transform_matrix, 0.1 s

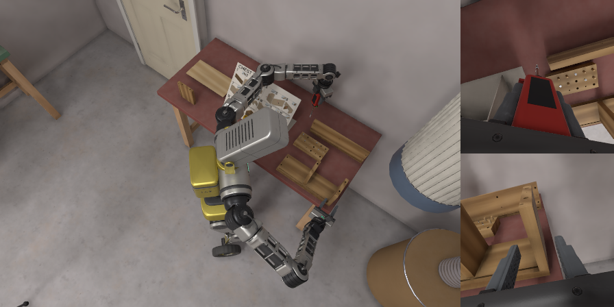R 523 -131 101, 69 69 -24, 71 -71 1, 50. L 541 385 272, 0 1 -100, 26 -97 -1, 42. Base. Camera 4 -500 1580, 3 43 -90, 99 -11 -2
right matrix: 0.166 0.708 0.686 0.523 0.174 -0.706 0.686 -0.131 0.971 0.005 -0.241 0.101; gripper: 0.050
left matrix: 0.965 0.261 -0.001 0.541 0.261 -0.965 0.006 0.385 0.001 -0.007 -1.000 0.272; gripper: 0.042
base: 0.000 0.000 0.000

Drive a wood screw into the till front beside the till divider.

right matrix: 0.168 0.707 0.687 0.522 0.172 -0.707 0.686 -0.130 0.971 0.003 -0.240 0.101
left matrix: 0.965 0.261 -0.001 0.541 0.261 -0.965 0.007 0.385 0.001 -0.007 -1.000 0.274; gripper: 0.032
